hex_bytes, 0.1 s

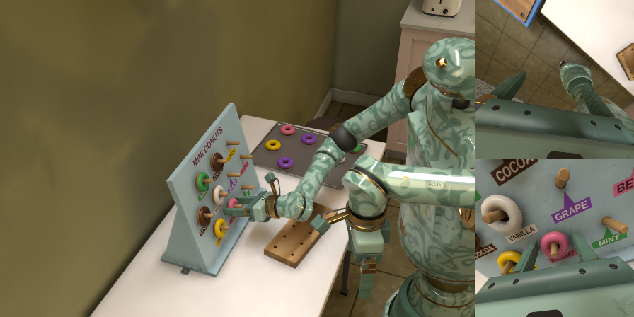R -56 1185 1357, -89 28 37, 43 20 88, 66. L 198 845 781, 0 100 0, -1 0 100, 110. Base. Camera 1279, -2 60 80, 100 4 0

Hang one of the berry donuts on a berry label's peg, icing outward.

8028017F3800800800677800800800800800800000800800800
